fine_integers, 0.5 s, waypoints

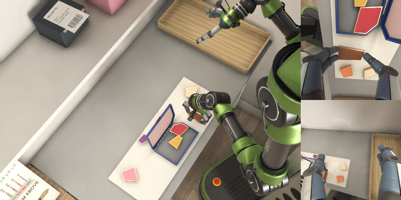R 568 19 356, 56 45 -70, 57 -82 -7, 126, tips 0 -75 146, 12 74 147, -12 74 147. L 372 184 67, 0 0 -100, 94 35 0, 59, tips 0 39 145, 12 -38 146, -12 -37 146. Base. Camera -38 660 1457, 38 -23 -90, -56 -82 -3
56768,1933,35590,-25463,-7633,-10322,12610,0,-7487,14558,1152,7362,14675,-1151,7362,14675,37161,18446,6652,17858,25819,-27,5905,0,3868,14530,1151,-3760,14645,-1152,-3734,14640,0,0,0

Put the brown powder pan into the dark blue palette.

56790,1898,35567,-25461,-7631,-10330,12610,0,-7483,14560,1152,7360,14675,-1152,7360,14675,35124,22461,8719,5791,30786,95,4475,0,3257,14468,1152,-3156,14562,-1151,-3277,14613,-26,1,1
